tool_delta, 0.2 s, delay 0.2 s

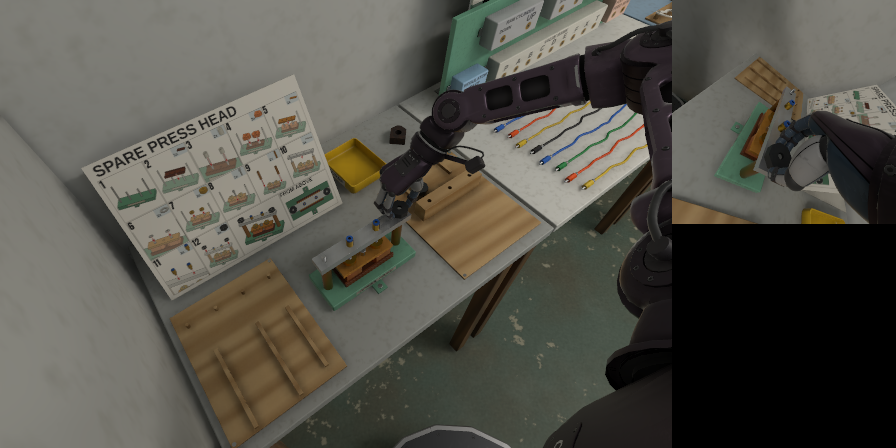R 85 611 468, 0 100 0, -91 0 -41, 26, tips 12 21 104, 21 60 105, 6 60 105, -8 34 52, -18 33 47. Base. Camera 741, -5 81 58, 100 6 0

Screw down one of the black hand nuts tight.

R501500499500500533484t506532486i497483494m498482493r500500497l501501497
